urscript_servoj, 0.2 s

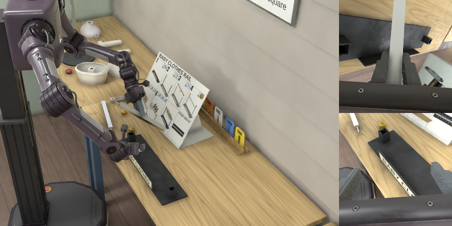R joints 52 70 -108 88 -4 40 -147, 393 -251 153, 20 82 -53, 98 -20 5, 110. L joints 13 22 -36 89 -48 -25 -56, 457 -32 161, 24 -67 -70, 46 -56 69, 19. Torso joints 860. Base. Camera 382 -1884 1430, 9 82 -56, 99 -11 0
servoj([0.9046, 1.2297, -1.8869, 1.5278, -0.0643, 0.7011, -2.5585]) # right
rq_move(0) # right
servoj([0.2251, 0.3810, -0.6362, 1.5532, -0.8424, -0.4364, -0.9783]) # left
rq_move(210) # left
set_torso([0.860])
set_base([0.000, 0.000, 0.0000])

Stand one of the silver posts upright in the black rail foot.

servoj([0.1755, 0.3765, -0.5835, 1.6057, -0.8673, -0.4597, -0.8278]) # left
rq_move(254) # left
set_base([0.000, 0.000, 0.0001])
